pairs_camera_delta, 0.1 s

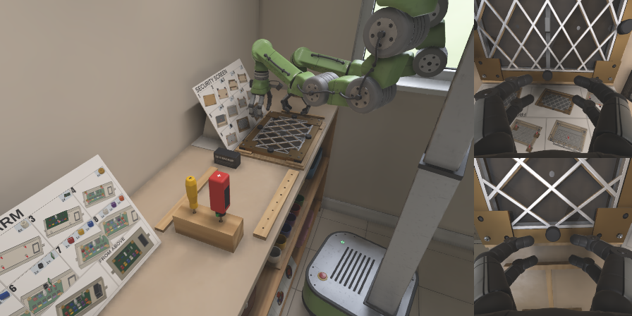R 280 -221 1419, 2 83 56, -90 -23 37, 51, tips 18 -34 134, 18 33 135, -18 33 135, -18 -33 135. L 101 -199 1280, 2 82 57, -44 52 -74, 62, tips 19 39 141, 18 -39 142, -18 -39 142, -18 41 143. Base. Camera 676, -3 -83 -56

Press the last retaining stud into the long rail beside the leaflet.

R: position x=+10 y=-28 z=-28 rotation rx=+0.0 ry=+0.1 rz=-0.1 grip=+16 thumb thumb_x=+0 thumb_y=-8 thumb_z=+11 index index_x=+0 index_y=+8 index_z=+10 middle middle_x=+0 middle_y=+6 middle_z=+9 ring ring_x=+0 ring_y=-8 ring_z=+10 | L: position x=+22 y=+8 z=-31 rotation rx=-0.3 ry=+0.1 rz=-0.2 grip=+6 thumb thumb_x=+0 thumb_y=+3 thumb_z=+4 index index_x=+0 index_y=-4 index_z=+4 middle middle_x=+0 middle_y=-3 middle_z=+4 ring ring_x=+0 ring_y=+1 ring_z=+3 | base forward=+0 left=+0 turn_left=+0.0
